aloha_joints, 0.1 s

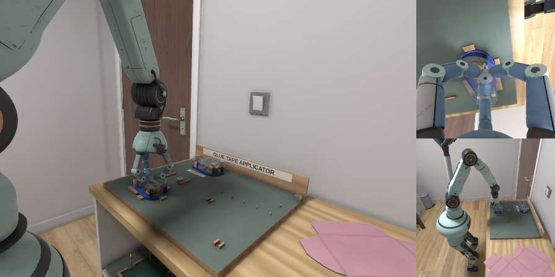R joints -18 21 127 -4 27 -113, 352 119 84, -1 0 -100, -70 71 0, 16, tips 0 -17 132, 14 7 132, -14 7 132. Torso joints 303. Base. Camera 15 -418 357, 72 66 -23, 68 -73 4
[-0.317, 0.370, 2.220, -0.070, 0.467, -1.967, 0.11, 0.000, -0.017, 0.132, 0.014, 0.007, 0.132, -0.014, 0.007, 0.132, 0.303, 0.000, 0.000, 0.000]

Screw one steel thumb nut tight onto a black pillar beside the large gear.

[-0.316, 0.382, 2.221, -0.072, 0.453, -1.965, 0.01, 0.000, -0.012, 0.130, 0.008, 0.004, 0.128, -0.008, 0.004, 0.128, 0.303, 0.000, 0.000, 0.000]
